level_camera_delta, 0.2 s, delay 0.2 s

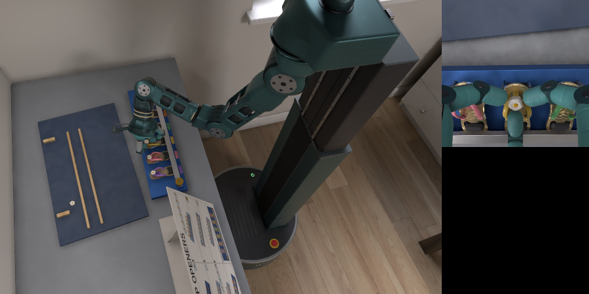R -179 1089 618, 0 100 0, 23 0 97, 22, tips 0 -19 137, 16 9 136, -17 10 136. Base. Camera 1135, 7 87 49, 100 -9 0

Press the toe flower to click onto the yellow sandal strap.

R500487501500500500490t500507500i496498500m504498500 B500500500
